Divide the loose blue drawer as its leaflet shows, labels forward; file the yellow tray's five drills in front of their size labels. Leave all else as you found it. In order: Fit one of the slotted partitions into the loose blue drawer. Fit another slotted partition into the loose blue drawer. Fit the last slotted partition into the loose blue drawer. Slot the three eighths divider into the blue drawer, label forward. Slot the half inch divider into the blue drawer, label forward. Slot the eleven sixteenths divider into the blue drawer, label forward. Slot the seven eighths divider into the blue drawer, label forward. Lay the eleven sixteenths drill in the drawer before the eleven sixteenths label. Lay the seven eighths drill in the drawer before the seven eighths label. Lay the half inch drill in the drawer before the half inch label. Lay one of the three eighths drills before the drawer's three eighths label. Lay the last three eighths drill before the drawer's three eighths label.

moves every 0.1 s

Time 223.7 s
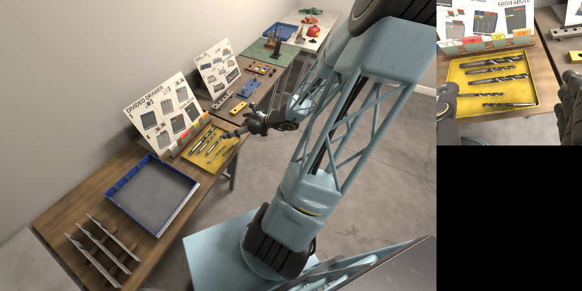C551 R527667410438565544566512574152t500408676i530590678m500590678r470590678e569519327

hold
R494500497500496498500t500503500i500497500m500497500r500497500
R484501491499491495500t500507500i500493500m500493500r500493500
R476501488499486494500t500510500i500490500m500490500r500490500
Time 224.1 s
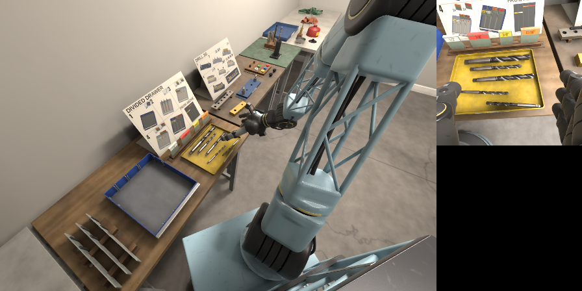C551 R522667407437568538559510580149t500413677i530585679m500585679r470585679e567518326

R473501486499484493500t500510500i500490500m500490500r500490500
R472501485499483492500t500509499i500490499m500490499r500490499
R469501483498482491500t500508499i500490499m500490499r500490499
R467501482499481490500t500507500i500489500m500489500r500489500
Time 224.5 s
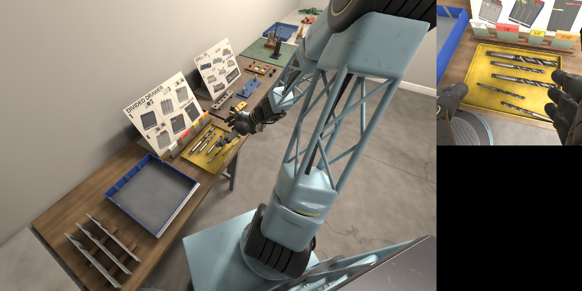C551 R509668400439576520537505593124t500424676i530571678m500571678r470571678e559517326

R467501482500481490500t500506500i500489500m500489500r500489500
R467500481500481491500t500507500i500489500m500489500r500489500
R467500480501481491500t500508500i500489500m500489500r500489500
R468500480501481491500t500508499i500489500m500489500r500489500
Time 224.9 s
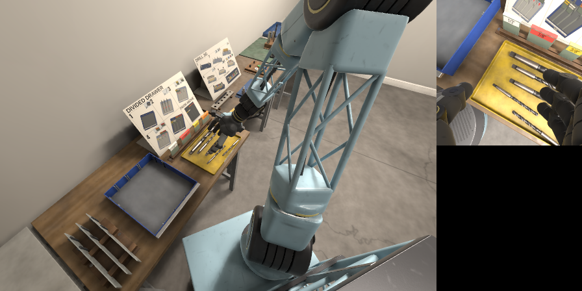C551 R497668392445583506513501599107t500430676i530560678m500560678r470560678e549515325

R467500479502481490500t500509499i500488500m500488500r500488500
R467500479503481490500t500509500i500488500m500488500r500488500
R467499478503481491500t500510500i500488500m500488500r500488500
R468499477503482492500t500511500i500488500m500488500r500488500
